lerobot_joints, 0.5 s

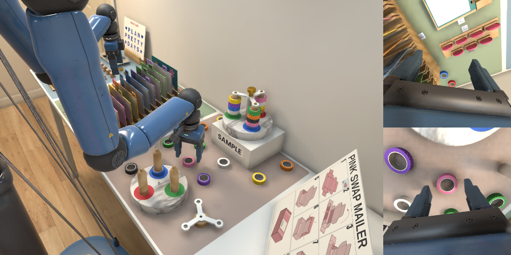R joints -6 -1 96 0 -95 -17, 426 -181 899, 0 0 -100, -39 92 0, 66. L joints 15 15 103 0 -113 -60, 512 332 1049, 9 3 -100, 70 71 8, 94. Torso joints 832. Base. Camera -135 -709 1573, 60 55 -58, 68 -73 1
{"right_j1.pos": -5.8, "right_j2.pos": -1.5, "right_j3.pos": 96.4, "right_j4.pos": 0.0, "right_j5.pos": -95.1, "right_j6.pos": -17.3, "right_grip.pos": 70, "left_j1.pos": 15.0, "left_j2.pos": 14.9, "left_j3.pos": 103.1, "left_j4.pos": -0.1, "left_j5.pos": -112.9, "left_j6.pos": -60.0, "left_grip.pos": 100, "t1.pos": 831.8, "forward.pos": 0.0, "left.pos": 0.0, "turn_left.pos": 0.0}

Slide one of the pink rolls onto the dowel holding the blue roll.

{"right_j1.pos": -5.9, "right_j2.pos": -1.5, "right_j3.pos": 94.4, "right_j4.pos": 0.0, "right_j5.pos": -92.9, "right_j6.pos": -17.2, "right_grip.pos": 63, "left_j1.pos": 15.0, "left_j2.pos": 14.9, "left_j3.pos": 103.1, "left_j4.pos": -0.1, "left_j5.pos": -112.9, "left_j6.pos": -60.0, "left_grip.pos": 100, "t1.pos": 831.7, "forward.pos": 0.1, "left.pos": 0.1, "turn_left.pos": 0.0}
